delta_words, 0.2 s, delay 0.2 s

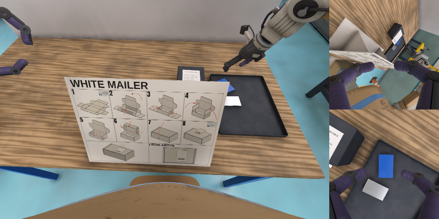R 282 411 465, -14 94 31, 91 0 41, 60, tips 0 -39 137, 0 38 138. L -294 205 275, 67 69 27, 43 -66 62, 32, tips 0 25 130, 0 -24 130. Base. Head 0 57. Camera 536, 0 84 54, 100 0 0

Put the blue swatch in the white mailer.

R right 3 down 88 away 4 cw 1 close 1t500500499i500500500 L tipaway 0 open 1t500501500i500500500 B500500500
